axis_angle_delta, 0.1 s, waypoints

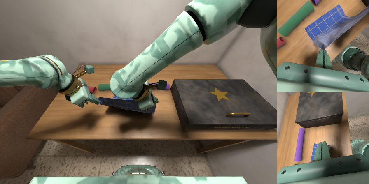R 411 -77 179, 26 -56 -78, -96 -20 -17, 2. L 408 191 178, 19 -27 -94, -84 -54 -1, 2. Base. Head 0 50. Camera 168 0 528, 64 0 -77, 0 -100 0

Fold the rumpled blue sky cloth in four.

right position: -1.0 0.0 -1.0; rotation: 0.90 0.41 -0.11 0.3; gripper: 0.0
left position: -1.0 0.0 -1.0; rotation: 0.03 0.24 0.97 0.3; gripper: 0.1
base: 0.0 0.0 0.0
head: -0.1 0.0
